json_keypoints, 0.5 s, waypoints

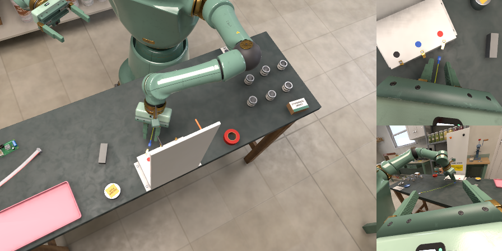R 440 -155 206, 28 96 -7, 96 -27 10, 110. L 653 192 43, 43 6 -90, 12 -99 -1, 28. Camera 1004 324 1008, -41 -2 -91, -30 95 11
{"right": {"points": [406.8, -269.7, 214.0, 377.9, -137.2, 199.1, 502.4, -172.3, 212.1]}, "left": {"points": [601.4, 184.6, 151.0, 655.8, 167.9, 42.7, 650.3, 215.1, 43.0]}}

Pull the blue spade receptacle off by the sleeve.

{"right": {"points": [406.5, -269.7, 213.9, 377.7, -137.2, 199.0, 502.1, -172.3, 212.1]}, "left": {"points": [540.8, 176.6, 223.3, 611.6, 162.4, 124.6, 605.7, 209.6, 125.1]}}
